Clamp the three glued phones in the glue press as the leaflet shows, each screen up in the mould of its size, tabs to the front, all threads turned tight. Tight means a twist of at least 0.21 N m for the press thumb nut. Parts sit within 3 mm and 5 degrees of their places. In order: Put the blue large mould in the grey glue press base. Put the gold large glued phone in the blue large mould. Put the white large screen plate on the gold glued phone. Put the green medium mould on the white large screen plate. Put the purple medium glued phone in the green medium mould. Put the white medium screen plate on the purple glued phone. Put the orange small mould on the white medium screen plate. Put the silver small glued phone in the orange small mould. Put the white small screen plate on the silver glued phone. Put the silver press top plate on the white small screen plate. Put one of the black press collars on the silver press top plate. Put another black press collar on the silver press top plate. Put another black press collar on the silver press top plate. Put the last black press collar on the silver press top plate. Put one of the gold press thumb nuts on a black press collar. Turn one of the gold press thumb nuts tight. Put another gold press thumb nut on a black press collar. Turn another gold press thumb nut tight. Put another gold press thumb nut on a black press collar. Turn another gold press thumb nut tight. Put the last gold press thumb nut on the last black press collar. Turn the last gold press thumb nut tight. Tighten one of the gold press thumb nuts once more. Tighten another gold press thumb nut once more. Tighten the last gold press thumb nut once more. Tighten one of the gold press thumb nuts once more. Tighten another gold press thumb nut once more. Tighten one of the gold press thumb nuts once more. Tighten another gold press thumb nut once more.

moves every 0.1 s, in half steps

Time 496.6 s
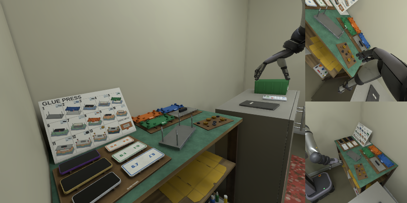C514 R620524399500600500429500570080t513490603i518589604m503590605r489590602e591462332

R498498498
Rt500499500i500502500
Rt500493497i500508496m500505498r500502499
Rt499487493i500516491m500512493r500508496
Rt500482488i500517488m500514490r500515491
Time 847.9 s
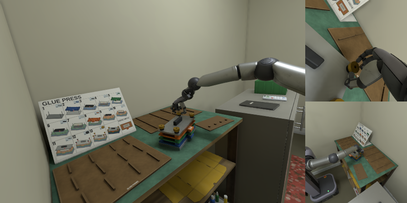C514 R527571443500600500422500563020t514517591i514562592m506537562r491534555e608514391

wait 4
R501496496
R499496496
hold
hold
hold
Rt500505500i500495500
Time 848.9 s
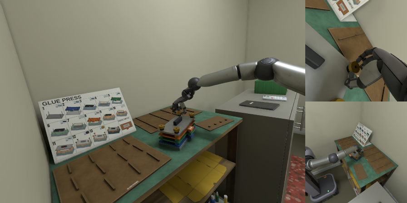C514 R526571443500600500422500563020t514517591i514562592m506537562r491534555e608514391

R499498494500502500500
Rt500503500i500495500
R499498496500504500500t500498500i501495500
R498498498500508500500t500501499i500496499
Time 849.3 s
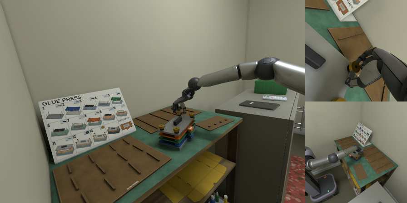C514 R527571443500600499423500564015t514519591i514558592m506537562r491534555e608513391

R498498498500516500500t501510496i502489495m500500498r500500498
R501498496502522500500t502519493i503484491m500500497
R501496496502526500500t502513495i502489494r500500498
R499496496502528500500t502514495i502487494m500500497r500500498
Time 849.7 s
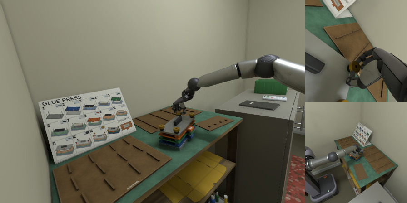C514 R527571443500600500430500571013t513520590i515555591m506537560r491534554e607510389

R498496498500528500500t503515494i503486493r500500498
R498496498500528500500t504517493i503484491m500500497r500500498
R498496498500528500500t505519492i504482490r500500498
R496496497502530500500t505520490i503481488m500500498r500500498
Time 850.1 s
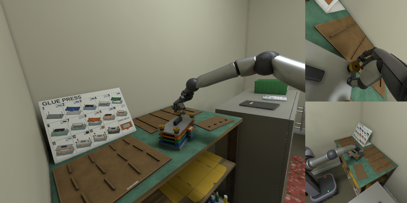C514 R527571443500600499444500583011t511522590i514555591m506537556r491534551e603507387

R498496498502530500500i504481489m500500498r500501498
R498494498500528500500t505520491m500500498r500501498
R500494498500528498500m500500498r500501498
R500494498500528498500e479498490
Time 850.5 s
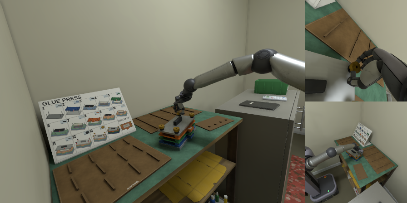C514 R527571442500600499460500591010t512522590i515554591m506537554r491535549e599505384

R500496498502530500500
R500496498502530500500m500501499r500501499
R500496498500528500500
R500496498500522500500
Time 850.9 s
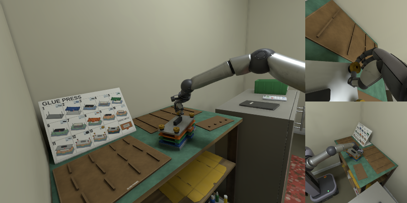C514 R526571442500600500476500597010t510523590i516554591m506538553r491536547e595505383

R500496498500516500500
R500496498500514500500t509519490
R502496498500512500500
R502496498500512500500
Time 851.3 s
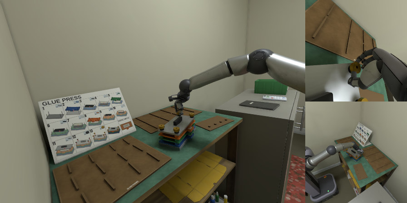C514 R526571442500600499485500599010t510523591i516554591m506538553r491536547e593505382

R500496498502510500500
R500496498502510500500
R500494498500510498500
R500496498500512498500
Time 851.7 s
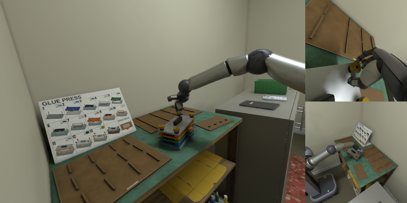C514 R526571442500600500490500599010t511523591i516554591m506538553r491536547e592506381

R500496498500512500500
R500496498500512500500
R500496498500510500500
R500496498500510500500t510519490
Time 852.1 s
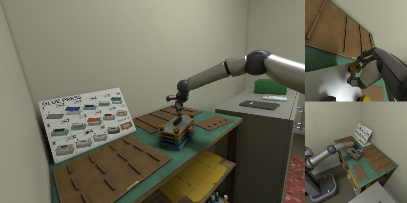C514 R527571442500600500496500600011t512523591i516554591m506538553r491536547e590506380

R500496498500510500500
R500496498500512500500
R500496498502512500500
R500496498502512500500
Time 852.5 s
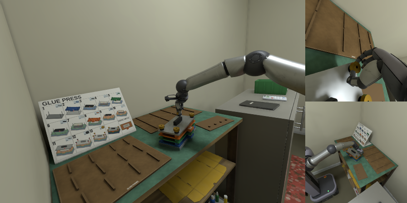C514 R527571442500600499501501600011t513523591i516554591m506538553r491536547e589507380

R500496498500510500500
R500496498500510500500
R500498498500498500500
hold
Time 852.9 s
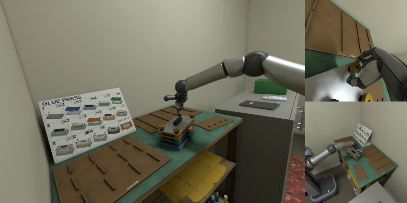C514 R526571442500600500505500600011t513523591i516554591m506538553r491536547e588507379

hold
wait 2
Rt505513495i501489495
Rt501502499i500498499
Rt500499500i500501500
